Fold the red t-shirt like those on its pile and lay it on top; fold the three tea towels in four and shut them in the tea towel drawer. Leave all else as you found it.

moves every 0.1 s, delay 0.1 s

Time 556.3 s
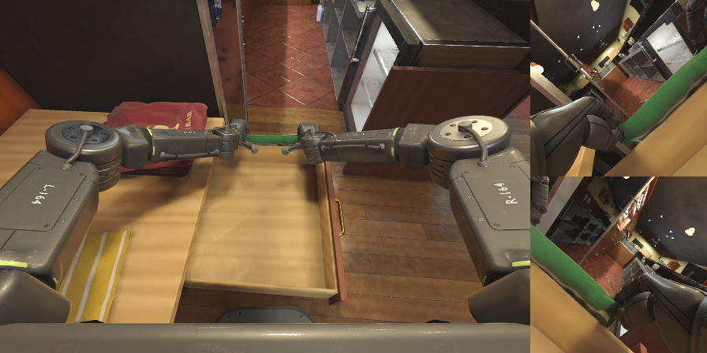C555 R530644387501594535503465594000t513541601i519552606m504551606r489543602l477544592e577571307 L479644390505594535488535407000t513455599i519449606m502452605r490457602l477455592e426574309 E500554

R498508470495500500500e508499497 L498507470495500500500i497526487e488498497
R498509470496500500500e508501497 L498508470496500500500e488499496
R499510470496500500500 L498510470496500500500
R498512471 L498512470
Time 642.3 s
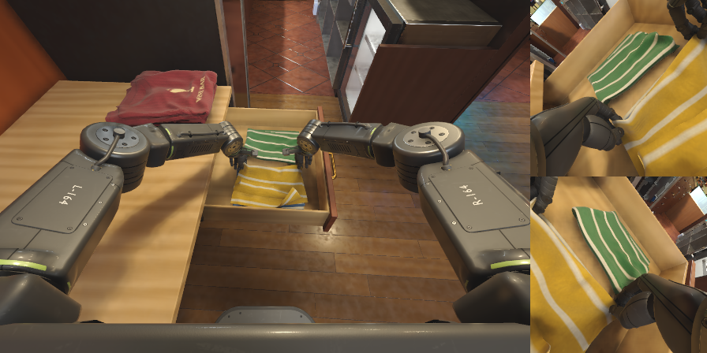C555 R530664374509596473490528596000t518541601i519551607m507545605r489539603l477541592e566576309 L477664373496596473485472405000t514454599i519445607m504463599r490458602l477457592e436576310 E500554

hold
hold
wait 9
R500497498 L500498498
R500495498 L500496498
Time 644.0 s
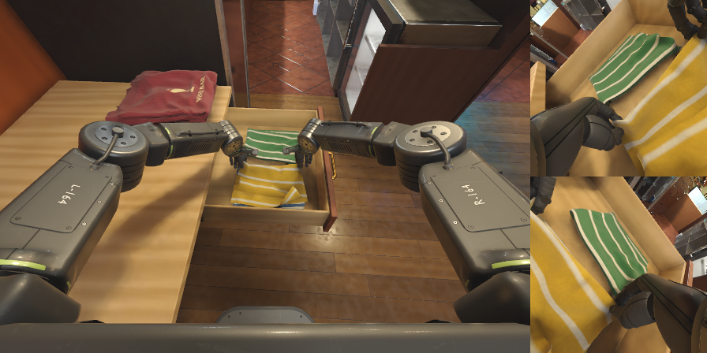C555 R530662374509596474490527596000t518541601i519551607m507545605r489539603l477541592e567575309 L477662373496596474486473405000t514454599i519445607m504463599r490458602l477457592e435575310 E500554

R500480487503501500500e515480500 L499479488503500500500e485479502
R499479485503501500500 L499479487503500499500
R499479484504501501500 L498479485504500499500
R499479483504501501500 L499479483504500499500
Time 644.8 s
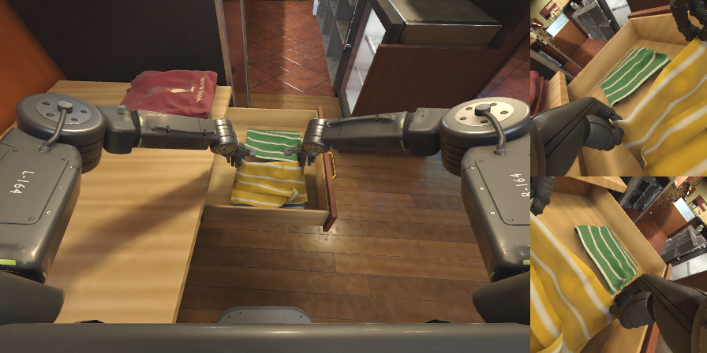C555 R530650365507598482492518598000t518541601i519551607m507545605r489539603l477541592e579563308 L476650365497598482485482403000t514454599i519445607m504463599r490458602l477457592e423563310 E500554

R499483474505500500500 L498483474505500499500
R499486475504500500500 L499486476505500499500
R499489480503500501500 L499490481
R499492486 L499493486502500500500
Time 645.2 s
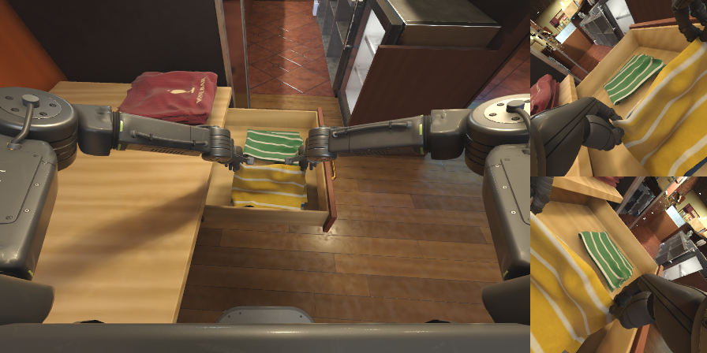C555 R530646358507599489492512599000t518541601i519551607m507545605r489539603l477541592e585561306 L476646357498599488485488402000t514454599i519445607m504463599r490458602l477457592e417560308 E500554

R499495492501500500500
hold
hold
hold
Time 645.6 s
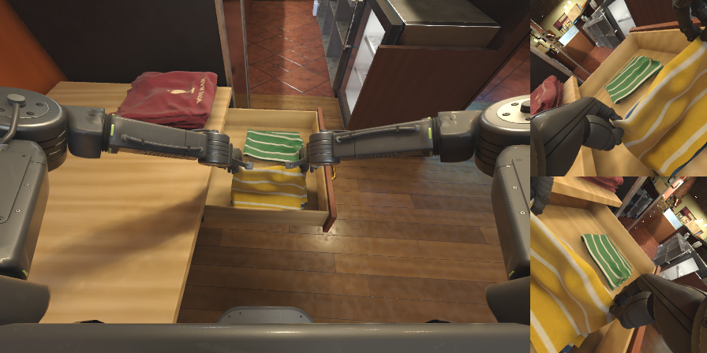C555 R529644354506599490492510599000t518541601i519551607m507545605r489539603l477541592e587560305 L475644354498599490486490402000t514454599i519445607m504463599r490458602l477457592e414559307 E500554

R500500501 L500500500
R500501503 L500501502
R501504507 L501503507499500500500
R501506511500501501500 L501505511498500500500
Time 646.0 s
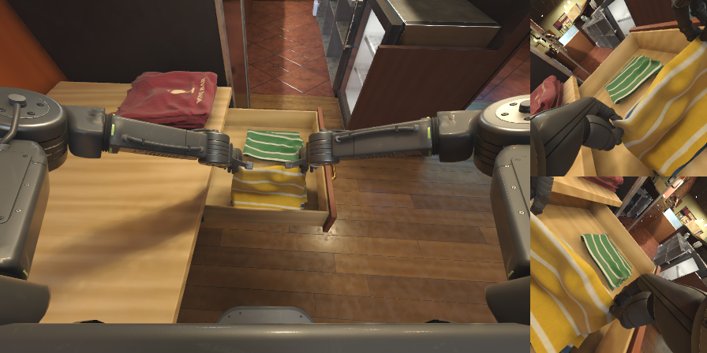C555 R529644355507599490492510599000t518541601i519551607m507545605r489539603l477541592e587560305 L475645355498599490485490402000t514454599i519445607m504463599r490458602l477457592e414559307 E500554

R501508516499501501500 L501508516497500500500
R501510520 L501510519497500500500
R501512521498501501500 L502512521496500500500
R501514521 L501513521496500500500
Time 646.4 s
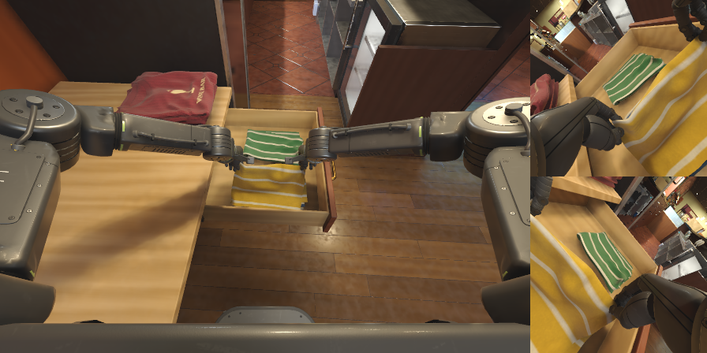C555 R530647360506599489493511599000t518541601i519551607m507545605r489539603l477541592e584562306 L476647360498599486486486402000t514454599i519445607m504463599r490458602l477457592e418561308 E500554

R502515520499502501500 L502514519496500500500
R501516519499501501500 L501515518496500501500
R501516517498501500500 L501516516497500501500
R501517515 L501517514497500501500
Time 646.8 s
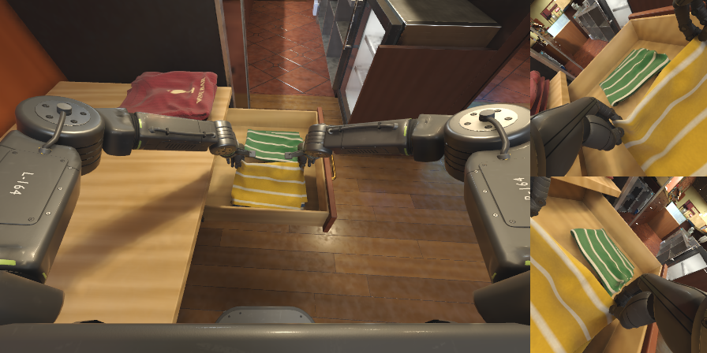C555 R530652367505599487494514599000t518541601i519551607m507545605r489539603l477541592e580566307 L476652366497598481486481403000t514454599i519445607m504464599r490458602l477457592e423564310 E500554

R501518514498500500500e480513505 L501518513498500500500
R501519513498500500500 L501518512498500500500
R501520512498500500500 L501519511498500500500
R500520510498500500500 L500519510498500501500
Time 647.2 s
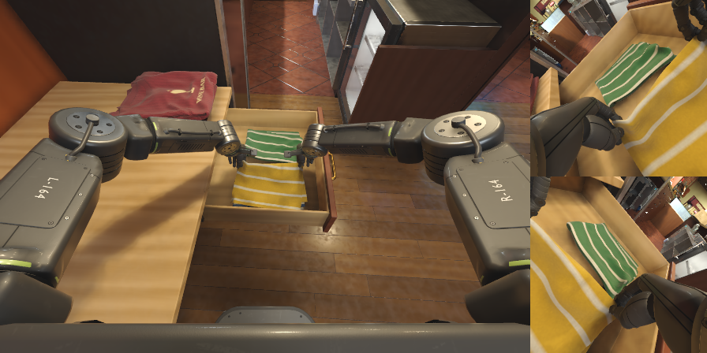C555 R530658372505599484494517598000t518541601i519551607m507545605r489539603l477541592e574570309 L477658370497597478486478404000t514454599i519445607m504464599r490458602l477457592e429570311 E500554

R500519507498500500500 L501518508498500500500
R500515506 L500515505
R500511504499500500500 L500511503499500500500
R500508502 L500507501
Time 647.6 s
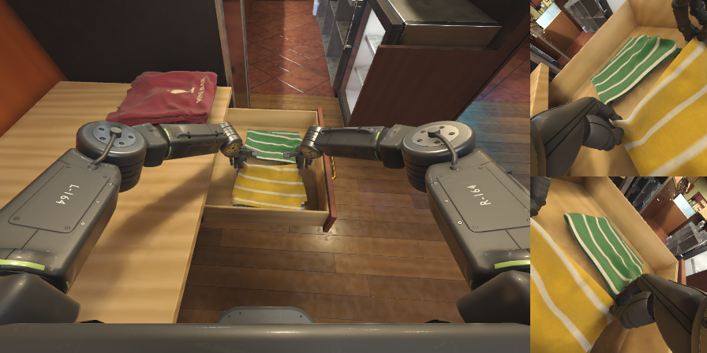C555 R530664374504598481494519598000t518541601i519551607m507545605r489539603l477541592e569575309 L477664373497597475486475404000t514454599i519445607m504464599r490458602l477457592e435576310 E500554

L500504500
hold
hold
hold
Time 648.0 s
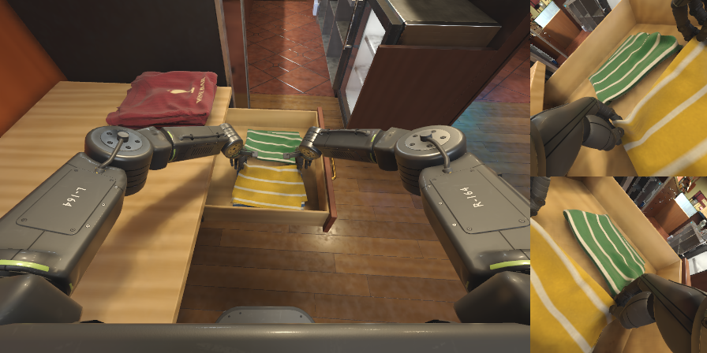C555 R530666375505598481494519598000t518541601i519551607m507545605r489539603l477541592e567577309 L477666374497597475486475404000t514454599i519445607m504464599r490458602l477457592e437578310 E500554

R501500499502502500500 L500501498501500500500
R502501498503503501500i497471486 L500502497502500500500t505475481i497531486
R502502499503503501500t500523486i497475489m497492495r500503500l499502500 L499504496t503483489i497526490m500497502r500498500l500498500
R502502499t497505498i498487495m497497498r500507500l499507500 L499503496t501500500i498515495m499492504r500495500l500495500
R502501501t495487503i499499498m497506500r500510500l499511500 Lt499518505i499504498m499488505r500490500l500492500
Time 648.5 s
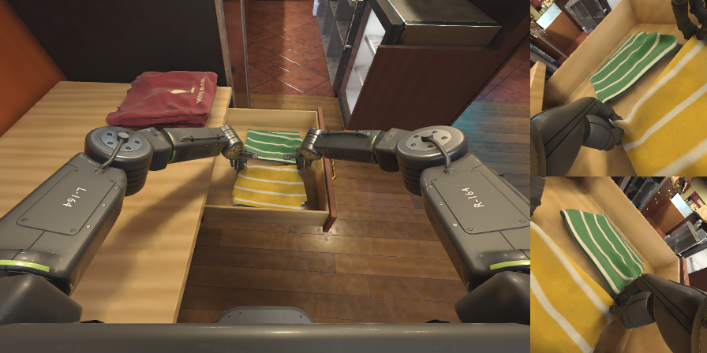C555 R531667375504599483496517598000t518541601i519551607m506545605r489540603l477542592e568577309 L477666373497597476486476404000t514454600i519445607m504464599r490458602l477456592e436578310 E500554

R502500503t495489503i499496498m499503501r500506500l499506500 L500501497t499517505i499507498m499488506r500495500l500495500
R501499504t495484502i500502498m499509500r500508500l500507500 L500500497t499523504i498502498m500488504r500492500l500493500
R501499505t498493501i500502499m500503500r500503500l501503500 Li499503499m500491503r500498500l500497500
R501499504t499492500i500507500m500507500r500508500l501507500 L500499497t500512501i499496499m500486502r500493500l500493500
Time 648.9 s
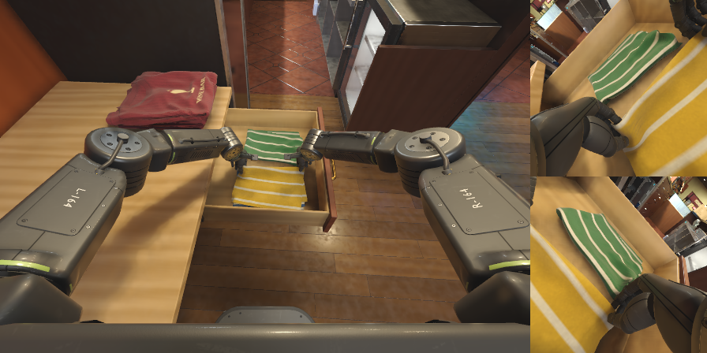C555 R531667376503599484496516599008t513529604i518549605m503550605r489549602l476551592e567578308 L477667373497597476486476404008t512471604i518448606m503453604r490450602l477449592e436579310 E500554

R501499505t500499500i500503501m500502500r500503500l500504500 L499499496t500501500i499500499m500489502r500498500l500497500
R501498505t500496500i500506501m500505500r500506500l500506500 Lt500502500i499494499m500485501r500493500l500493500
R501498505t501498500i500502500m500502500r500503500l500503500 L499499496t500498499i499497499m500491499r500497500l500497500
R501499505t500497500i500503500m500503500r500504500l500503500 Lt500503500i500493500m500494499r500494500l500494500
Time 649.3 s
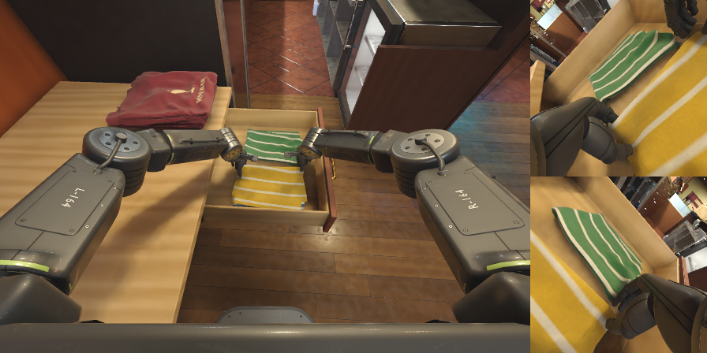C555 R532667378503599484496516599019t512523605i518555606m503555605r489555602l477557592e566579308 L476667372497597477486476404025t512480605i517445605m503440606r489444602l477443592e435578309 E500554

R501499504 L500499497t500503500m500501500
R501499502 Li501497501m500503500
Rt500499500
L500499498m500502500l500499500
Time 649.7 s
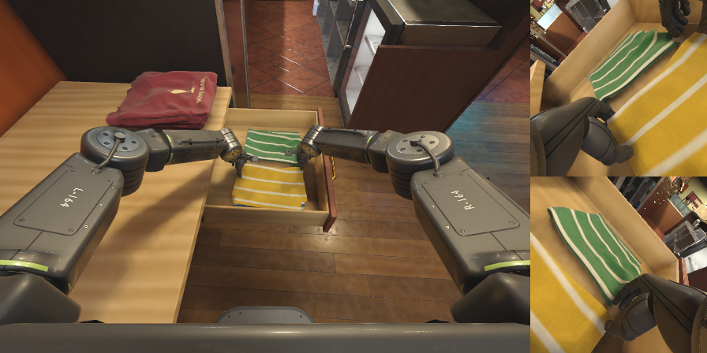C555 R532667380503599484496516599025t512521605i518558606m503558605r489559602l477560592e564580308 L477667372497597477486476404032t512482605i517438605m503436605r489438602l477437592e435578309 E500554

hold
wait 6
R500496498i500501500l500501500 L500496498
R500493498t500499500m500501500r500501500 L500493498t500501500i500499500m500499500r500499500l500499500
R500487498i500501500 L500486499
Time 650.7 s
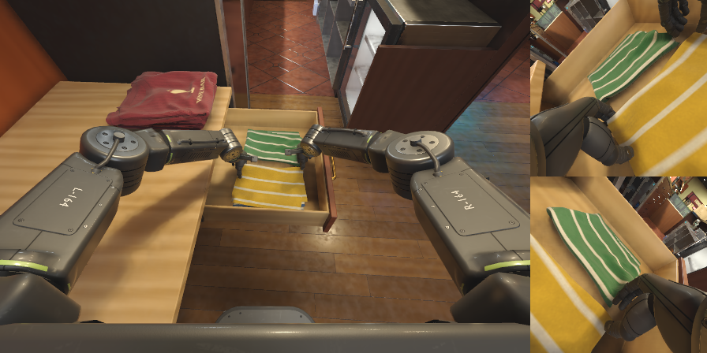C555 R532667380503599484496516599026t512520605i518559606m503558605r489559602l477561592e564580308 L477667372497597477486476404032t512483605i518438605m503438605r489438602l477436592e435578309 E500554

R500480499t500498500i500502500m500502500r500502500l500502500 L500480498t500502500i500498500m500498500r500498500l500498500
R499472499501500501500m500502500e511481503 L500472498i500499500
R498466498t500498500i500502500m500502500l500502500e513475503 L500465498t500502500i500498500m500498500r500498500l500498500
R498461494502501501500t500496500i500503500m500504500r500503500l500503500e517469502 L500460496502499500500t500503500i500497500m500497500r500497500l500497500
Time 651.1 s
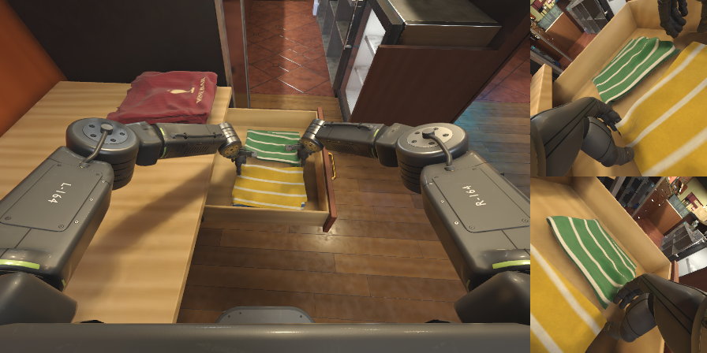C555 R532660380503599484496516599029t512518604i518561606m503561605r489561603l477563592e567576309 L477661371497597477486476404036t512484605i518436605m503436605r489436602l477434592e432574310 E500554

R498458488503502501500t500498500i500502500m500502500r500502500l500502500 L500458494504498500500i500498500m500498500l500498500
R497456482503504501500t500495500i500505500m500505500r500505500l500505500 L499456491505497500500t500505500i500496500m500496500r500496500l500496500
R496456477504504502500t501498500i500502500m500502500r500502500l500502500 L499456488506497499500t500502500i500498500m500498500r500498500l500498500
R495456474504504502500t501495500i500505500m500505500r500505500l500505500 L499456487506497499500t501504500i500496500m500496500r500496500l500496500
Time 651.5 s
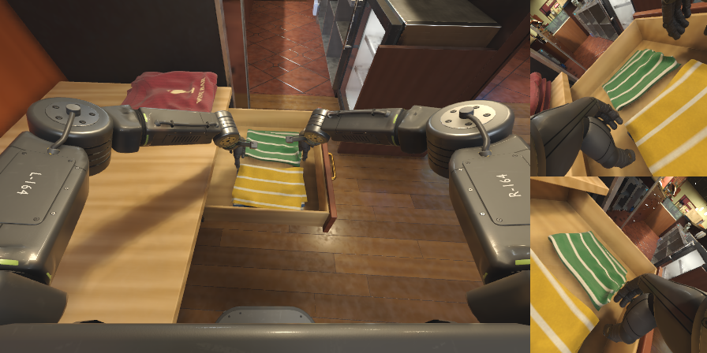C555 R531648377501599488499512599037t512515605i518565606m503565605r489565603l477567592e574566309 L477648370497598481488481403043t512488605i518433605m503433605r489433602l477430592e426565311 E500554

R495457473504503501500t500498500i500502500m500501500r501502500l500502500 L499457486507498499500i500498500m500498500r500498500l500498500
R495458473504502500500t500495500i500504500m500504500r501504500l500504500 L500458486507499499500t500503500i500497500m500497500r500497500l500498500
R496458472505501500500t500498500i500502500m500502500r500502500l500501500e519473491 L499458485507499499500t500502500l500499500
R496459471505500500500t500496500i500504500m500504500r500504500l500503500 L499459485507500499500t500502500i500498500m500498500r500498500l500498500
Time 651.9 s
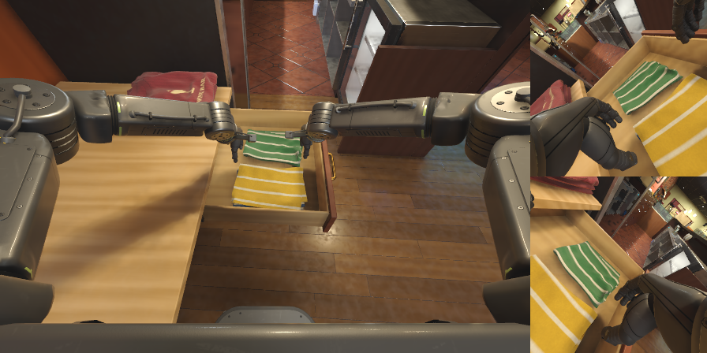C555 R529634369500600493502507600045t513510605i518568606m503568605r490569603l477571592e583557307 L476634366499599489490489401049t513491605i518430605m503430605r489430602l476427592e419557309 E500554

R496461471505500500500t500498500i500502500m500502500r500502500 L499461484507500499500t500502500i500498500r500498500
R496465473504500500500t500497500i500503500m500503500r500503500l500503500 L500466485507500499500m500499500e488480493
R497471477503500500500 L500471487506500500500e490484494
R497478482502500500500t500498500 L500479490504500500500e494489496
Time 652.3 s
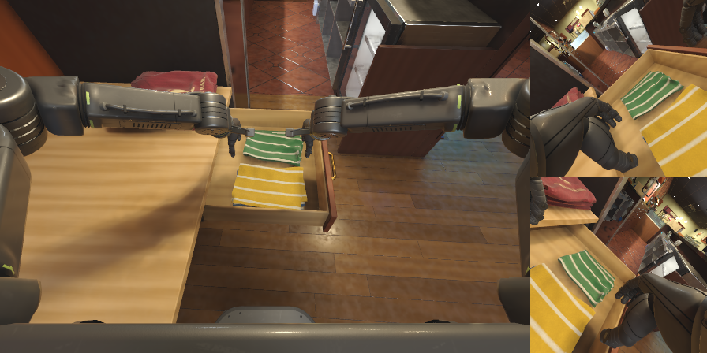C555 R528622361500600499502501600051t513508605i518571606m503571605r490572603l477574592e589549304 L476622362500600497490497401053t513493605i518428605m503428605r489427602l476426592e413550306 E500554

R498486487 L500485493e496493497
R499492492 L500492496501500500500
hold
hold
